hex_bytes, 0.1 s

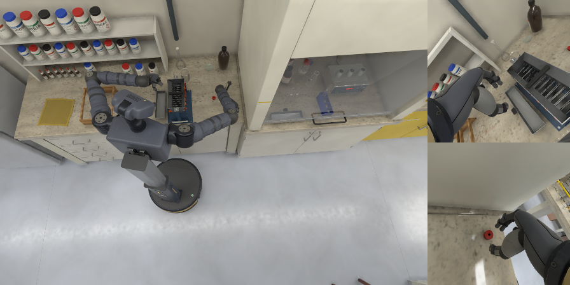R 132 1626 893, 0 100 0, 84 0 -54, 44, tips 15 18 124, 24 76 125, 6 76 125, -10 40 66, -21 39 60. L -394 1378 937, 0 100 0, -18 0 -98, 46, tips 15 -16 124, 24 -77 126, 7 -77 125, -10 -40 66, -21 -39 60. Base. Camera 1690, -1 93 36, 100 1 0

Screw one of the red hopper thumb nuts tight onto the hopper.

80B81380E8008008008C580080080080080080080080080080080080080080080080080080080080080085C800800800800800800800800800800800800800800800800800800
